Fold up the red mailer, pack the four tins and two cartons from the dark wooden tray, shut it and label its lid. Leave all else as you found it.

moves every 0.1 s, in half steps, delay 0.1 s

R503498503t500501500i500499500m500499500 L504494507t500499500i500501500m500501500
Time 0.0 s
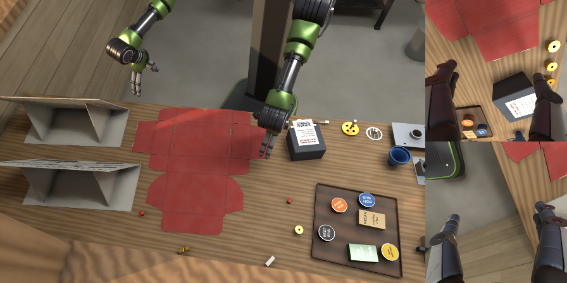C560 R419740465500600500452500412126t500425646i512574647m488574647e461654514 L546740389500600500548500588126t500575645i512426647m488426647e568639442

R500500500496496501500t500509500i500491500m500491500 L502496501496498501500t500491500i500509500m500509500e509530519
R498502493491490503500t500512500i500488500m500488500 L502496494486496504500t500488500i500512500m500512500e523576549
R495504488486484504500t500511500i500489500m500489500 L503494490480492504500t500489500i500511500m500511500
R493506483483478507500t500510499i500490499m500490499 L504492487471490506500t500489500i500511500m500511500
R488510478478466510500t500511500i500489500m500489500 L504492474462486509500t500489500i500511500m500511500
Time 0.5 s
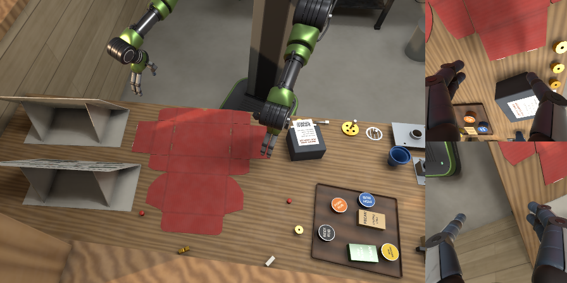C560 R417741462498600493460493409103t500439646i512559647m488559647e462656516 L546739386498599489544511589104t500561646i512440647m488440647e572653452

R486510471473454515500t500511500i500489500m500489500 L501496469457482510500t500489500i500511500m500511500
R486508469469442520500t500512500i500488500m500488500 L497494474465476510500t500489500i500511500m500511500
R488502469472436525500t500511500i500489500m500489500 L493494488476466511500t500489500i500511500m500511500
R493496475476432530500t500511500i500489500m500489500 L489492501485452514500t500496500i500503500m500503500
R499488481481430534500t500512500i500488500m500488500 L487488509493440517500i500501500m500501500
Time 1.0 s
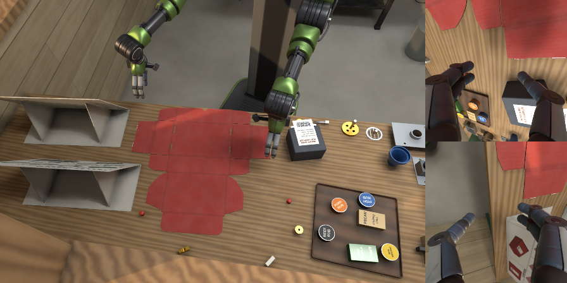C560 R414742455492595470505470405068t500457646i512542647m488542647e470665523 L544738381496594465521535591072t500545646i512456647m488456647e577664463

R506480487489430536500t500512500i500488500m500488500 L486482512496430520500t500498500i500502500m500502500
R513472491494430540500t500512500i500488500m500488500 L485474516496424522500t500487498i500510499m500510499
R518462495500432542500t500512500i500488500m500488500 L482466518496420522500t500496500i500504500m500504500
R526454497503434545500t500513500i500487500m500487500 L482460520497420522500t500491499i500508499m500508499
R535444496505436547500t500513500i500487500m500487500 L481452521499422525500t500504500i500498500m500498500
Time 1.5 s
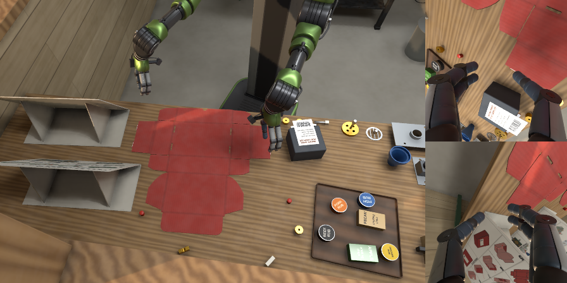C560 R417736452484590459562477425032t500475646i512524647m488524647e483675535 L541732384504592462462537585060t500538645i512462646m488462646e580669470

R544434492506438548500t500507500i500494500m500494500 L480444523500422527500t500504500
R554424487506440548500t500509497i500493498m500493498 L479434527500422529500
R565414480503442547500t500504500i500495500m500495500 L481428530501422532500
R578406469497442543500t500508497i500493498m500493498 L479420533504424535500
R589404462495446536500t500499501i500500501m500500501 L478414537505428537500
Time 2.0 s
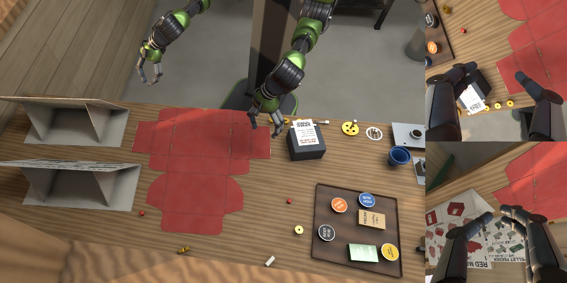C560 R429718448473583452592508463009t500487645i512513646m488513646e494681548 L536717389505594465414521545065t500542645i512460646m488460646e584674479

R594404453491450529500t500503499i500497499m500497499 L477408541509430540500
R597410448487452523500t500508497i500493498m500493498 L479406542511432545500
R600414447483454516500t500500501i500499500m500499500 L481404542515434548500
R599418448482456511500t500496502i500502501m500502501 L485406542518438549500
R596422452481460507500 L491414537525444547500
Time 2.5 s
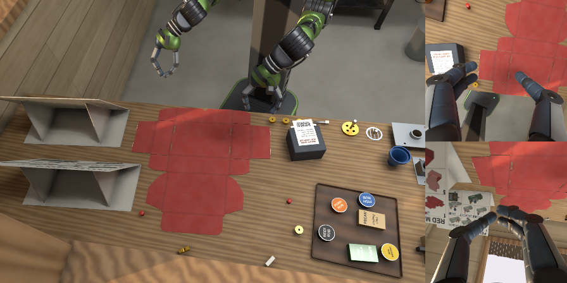C560 R451698436480574435597523497004t500489645i512510646m488510646e499682554 L531696398488595473401486495065t500542645i512460646m488460646e588678488

R588430458482464503500 L496428532530452545500
R574444464485470502500 L502448521531464536500
R554458474489478501500 L504468514525476526500
R531476486494488500500 L502486507516486515500
R511490497496494499500 L501494504507494506500
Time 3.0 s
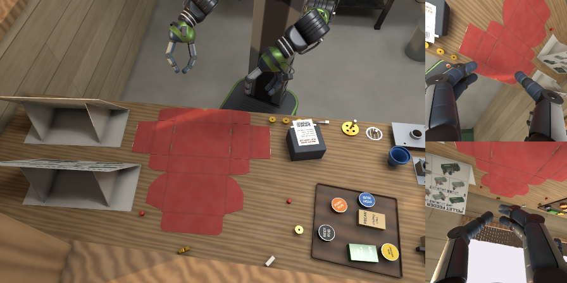C560 R466686429493567426595526514008t500487645i512512646m488512646e501682553 L530685403469594486413466464065t500542645i512460646m488460646e590679489

hold
R499498504
hold
L501500502
hold
R501498502 L503500503
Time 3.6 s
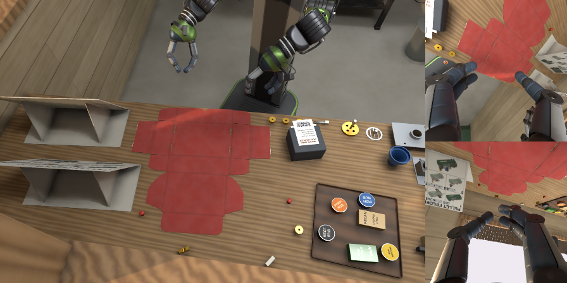C560 R467686429494566425595526515008t500486645i512512646m488512646e500682554 L530685403468594487414465464065t500542645i512460646m488460646e590679489

R501498504
hold
hold
hold
hold
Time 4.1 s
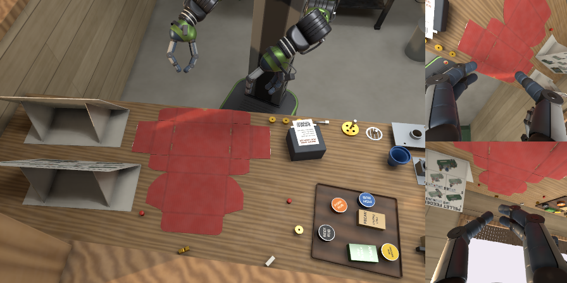C560 R467686429494566425595526515008t500486645i512512646m488512646e501682554 L530685403468594487414465464065t500542645i512460646m488460646e590679489

B503496504
B508489511
B515479520
B522471528
B528463535
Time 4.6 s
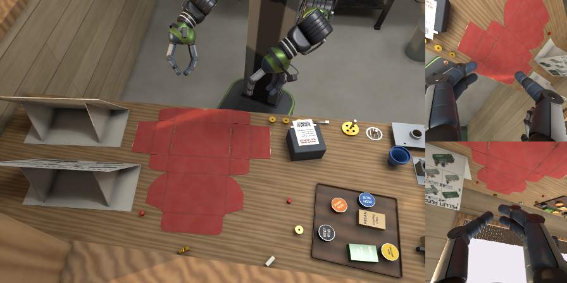C560 R465685422498566425594526521008t500486645i512512646m488512646e491682549 L530685400469594485416465459065t500542645i512460646m488460646e584679489

B532457541
B536453546
B539450549
B540449551
B539450550
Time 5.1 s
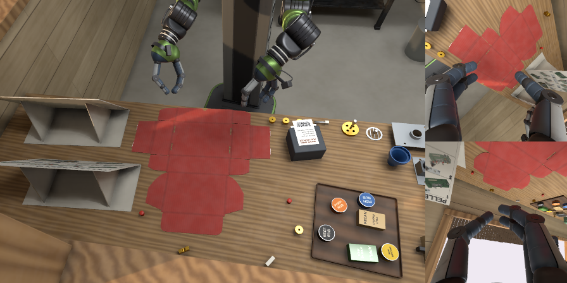C560 R457686400512566426589526537008t500486645i512512646m488512646e461682530 L525685390472594480424466444065t500542645i512460646m488460646e564679488

B537453547
B534456543
B529461538
B524468532
B518476524
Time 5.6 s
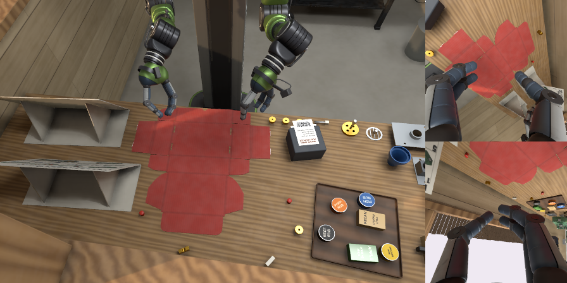C560 R454686380523566429583525550009t500486645i512512646m488512646e439682509 L523685381476594476434466433065t500542645i512460646m488460646e546679484

B511485515
hold
L507498506
hold
hold
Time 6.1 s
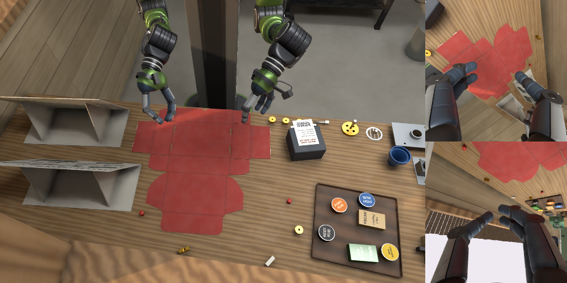C560 R456685378525566429581526553009t500486645i512512646m488512646e436682506 L524685380476594475436465432065t500542645i512460646m488460646e544679483

hold
hold
hold
hold
hold
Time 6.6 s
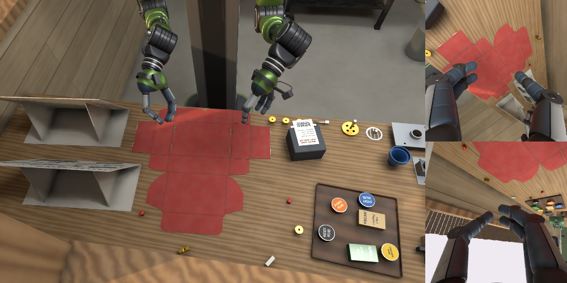C560 R455686377525566429581526553009t500486645i512512646m488512646e436682505 L523686379476594475436466432065t500542645i512460646m488460646e544679483

hold
R501502502 L501502502
R499512502e501512496 L499512502e501512496
R498526501e501526496 L498526501e499526496
R498540501e501542498 L498540501e501542498
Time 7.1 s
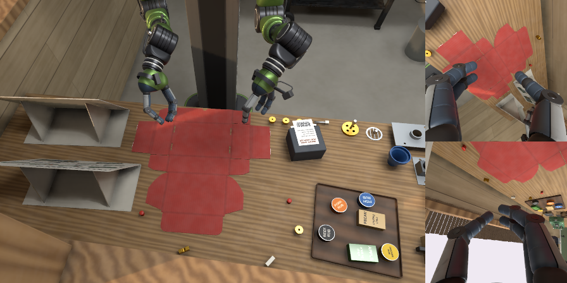C560 R456688377525566429581526553009t500486645i512512646m488512646e436684505 L524688380476594475436466432065t500542645i512460646m488460646e544681483

R499552502e500548500 L499552502e500548500
R499560502e499550502 L499560502e499552502
R499558502e500550500 L501556502e499550502
R499552502e501550498 L499550504e500550500
R499548502e501550498 L499546502e501550498
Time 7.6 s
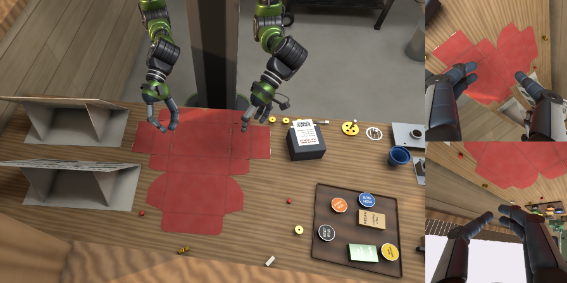C560 R455701377525566429581526553009t500486645i512512646m488512646e435695506 L524700380476594475436465432065t500542645i512460646m488460646e544692483

R499546502e501550498 L499548502e501550498
R499546502e501550498 L499546502e501548498
R499546502e501548498 L499546502e501548498
R499546504e501548498 L499546502e501548498
R499546504e501548498 L499546502e501548498
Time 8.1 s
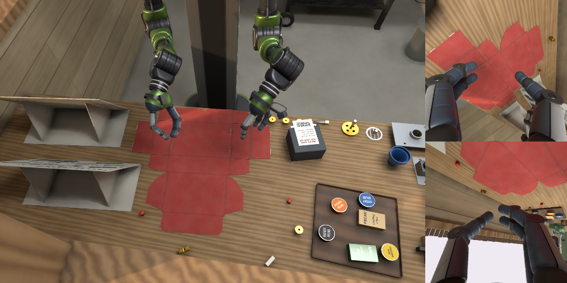C560 R455712377525566429581526553009t500486645i512512646m488512646e435706506 L524711380476594475436465432065t500542645i512460646m488460646e544703483

R499548502e501548498 L499548502e501548498
R499546502e501548498 L499546504e501548498
R499538502e502548494 L499538504e500548494
R499524502e502540494 L499524502e500538492
L499510502
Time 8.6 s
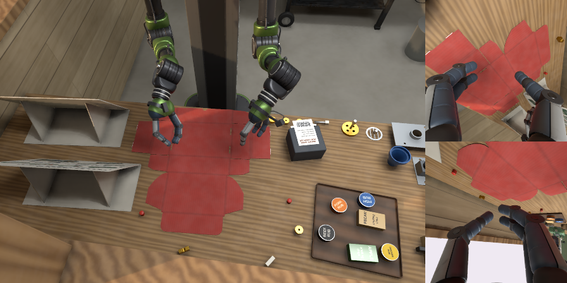C560 R455721377525566429581526553009t500486645i512512646m488512646e435717505 L524721380476594475436466432065t500542645i512460646m488460646e544714483

hold
hold
R501500504
hold
hold
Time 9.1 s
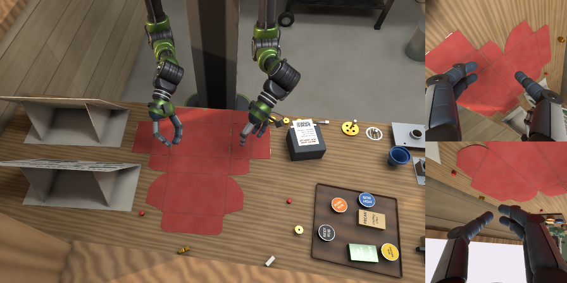C560 R455721377525566429581526553009t500486645i512512646m488512646e436718505 L524721380476594475436465432065t500542645i512460646m488460646e544715483

hold
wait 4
R504514478500502500500 L495510482
R513528452500504500500 L490524457499502502500
R522546421500504500500 L483540432
R532558401498504499500 L478550414
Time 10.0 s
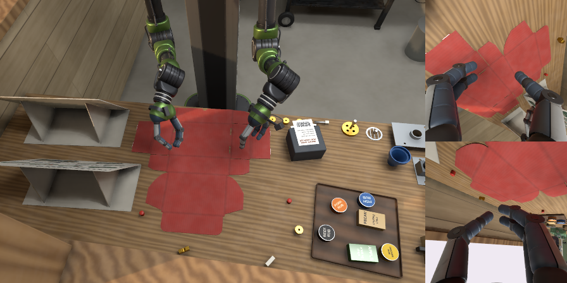C560 R457725372524566429582526551009t500486645i512512646m488512646e437717499 L523724375476594475436465432065t500542645i512460646m488460646e544713478

R540568389498504501500 L475560405
R547570387 L471566401
R554568391 L470570405
R558564398500498500500 L470568412
R556554417500494500500 L474560427499498498500
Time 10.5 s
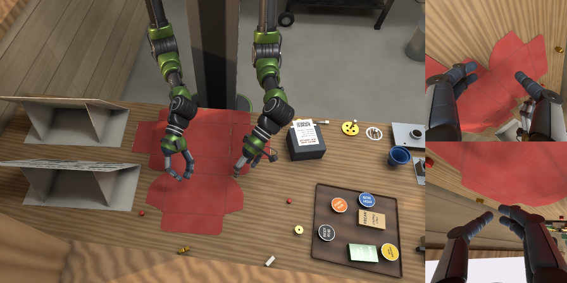C560 R467740347522566428583527550009t500486645i512512646m488512646e445708477 L517739353475594476435465432065t500542645i512460646m488460646e542706463

R550544438502494499500 L479550446
R531526466 L486530469
R514510488
R504500501500498500500
hold
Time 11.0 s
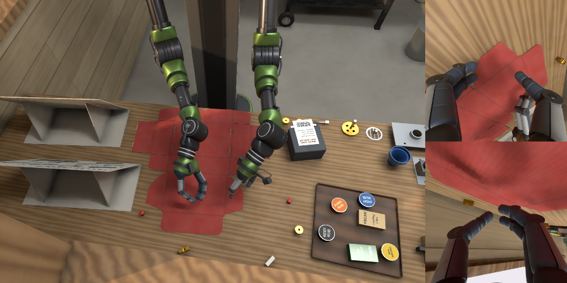C560 R475748336524566429581526552009t500486645i512512646m488512646e449701466 L514747343476594476435466432065t500542645i512460646m488460646e541702456

hold
hold
hold
R498498499 L498498499
hold
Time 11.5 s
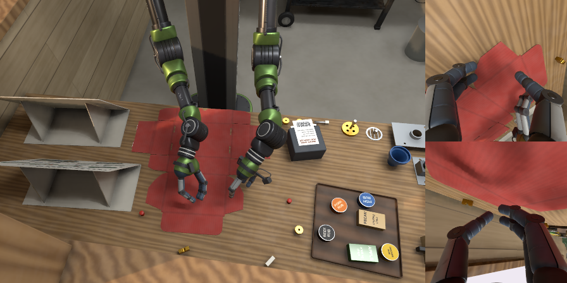C560 R475748336525566430581526553009t500486645i512512646m488512646e449701466 L514747343476594475436466432065t500542645i512460646m488460646e541702456

R498498501 L498496501
hold
hold
R498516501 L499512502
R499532502 L499526502
R500544500 L500536500
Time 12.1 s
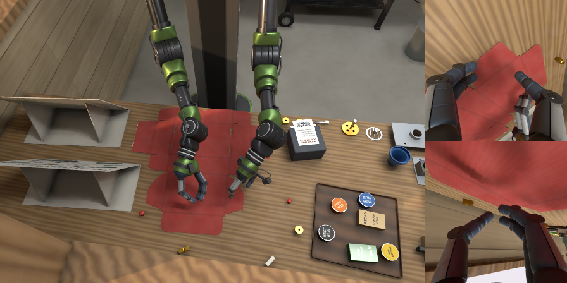C560 R475749336525566430581526553009t500486645i512512646m488512646e449700465 L513748343476594475435466432065t500542645i512460646m488460646e541702456

R500546500 L500536500
R500546500 L500536500
R499544502 L500534500
R499530504 L499522502
L499510502
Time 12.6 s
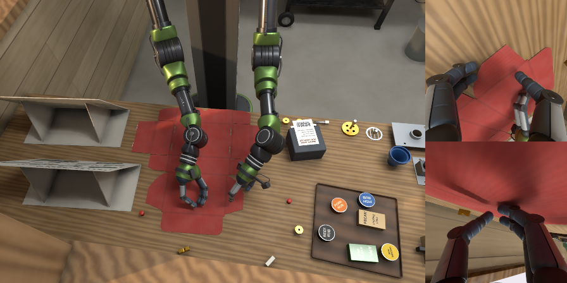C560 R476758335525566429581526553007t500486645i512508644m488512646e451697461 L514757343476594475435466432065t500542645i512460646m488460646e541701455

Ri500506504
Ri500509504
Ri500510505
Ri500511506 L496502499i500499500m500499500
Ri500513506 L492502498
Ri500514506 L487502494
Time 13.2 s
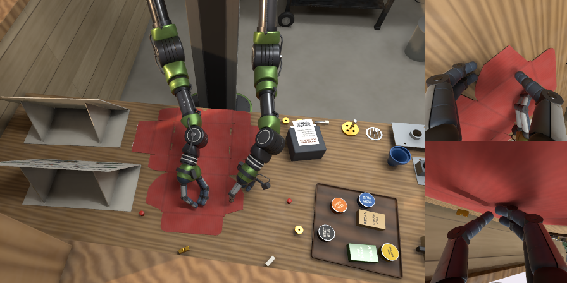C560 R476758335526566429581526553006t500486645i512507644m488512646e451696461 L514757343477594475436466432066t500542645i512459646m488459646e540701455

Ri500515507 L483502493
Ri500516507 L481502492i500499501
Ri500517507 L483502495m500500501
Ri500518507 L483502495
Ri500519507 L485504495
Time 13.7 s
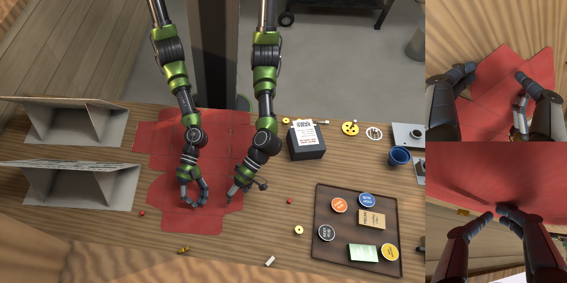C560 R476758335525566429581526553006t500486645i512508644m488512646e451696460 L511757342477594475435466432068t500542645i512458647m488456646e539699453

Ri500520508 Li500501500m500505501
Ri500521508 L490506499499498502500m500507500
Ri500522508 L491508502m500509500
Ri500523508 Lm500511500
Ri500524508 Lm500512500
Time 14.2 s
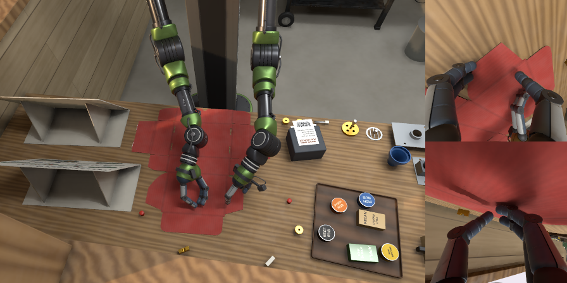C560 R476758335525566429581526553007t500486645i512508645m488512646e451696461 L511757341477594475435467432069t500542645i512458647m488453646e539699452

Ri500525507 L491504502m500513500
Ri500526507 L491500502m500514500
Ri500527507 L492496500m500515500
Ri500528507 L492494500m500516500
Ri500529507 L492492500m500517500
L492490500m500519500
Ri500530507 L492488500m500519499
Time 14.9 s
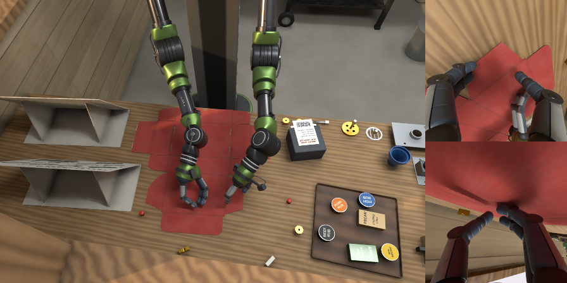C560 R476758335525566429581526553007t500486645i512509645m488512646e451697461 L510756341477594475435466432069t500542645i512458647m488453647e539699453

Ri500531507 L490488497m500520499
L490488497m500521498
Ri500532507 L490488497m500522498
Ri500533507 L490486497m500523497
L489486497m500524497
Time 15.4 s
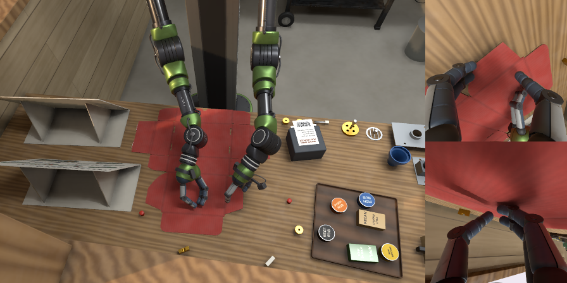C560 R476758335525566429581526553007t500486645i512510645m488512646e451696461 L510754342477594475435467432069t500542645i512458647m488454647e539700453

Ri500533507 L489486497
Ri500534507 L489486497m500525496
L486484498
Ri500535507 L482482497m500526496
L480480496
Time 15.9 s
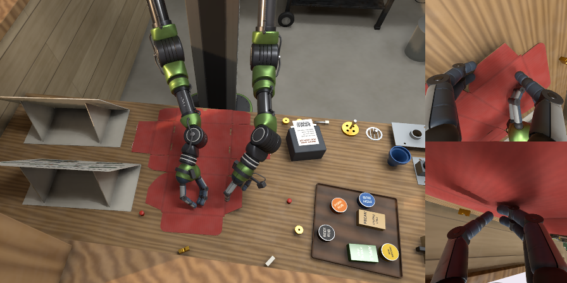C560 R476758335525565429581526552007t500486645i512510645m488512646e451696460 L510751342477594476435467432068t500542645i512458647m488456647e539700453

L480482496
Ri500536507 L483488495m500526495
hold
Ri500536506
Ri500537506 Lm500525496
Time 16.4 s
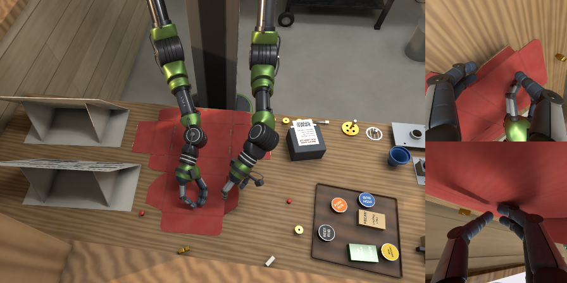C560 R475758334525565428581526552008t500486645i512510646m488512646e451696460 L508748342477594476435467431066t500542645i512458647m488459646e538700453

hold
L493500494t500503500i500497499m500521497
Ri500538506 L503502497m500520498
L512504502
Ri500538506 L520506504i500499500m500518499
R502522509i500538505 L524508503498498501500t500501500m500511499
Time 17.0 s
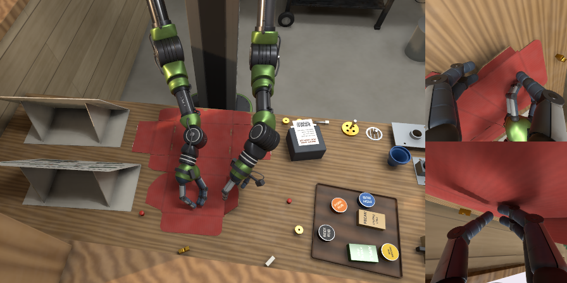C560 R475758334525565428581526552008t500486645i512511646m488512646e451696460 L509748342477594476435466431064t500545645i512456646m488471645e539700454

R500502508i500538505 L534506500498494499500m500487502
R502480509502500499500 L541504496498492499500m500481502
R504472516502502494500 L550502492499488498500m500483501
R506474523500504487500i500518502 L560502495497488497500
R511482539495510475500i500502500 L563502498495490496500
